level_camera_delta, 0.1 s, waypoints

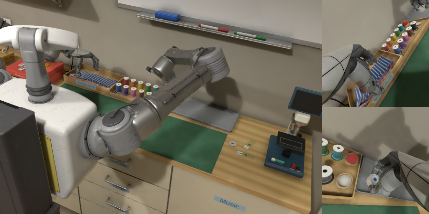R 110 780 1238, 0 100 0, 68 0 73, 31, tips 15 27 134, 25 73 135, 6 75 135, -11 69 131. L -325 733 1368, 11 99 9, -78 14 -61, 77, tips 11 -4 134, 25 -97 135, 6 -98 135, -12 -98 131. Base. Camera 851, 4 56 83, 100 -7 0

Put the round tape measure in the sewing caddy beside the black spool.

R476499509500473500486t500513497i499492498m500495498r500500500 L500500501500499500499t500499499i500500500m500501500r500501500 B500499500
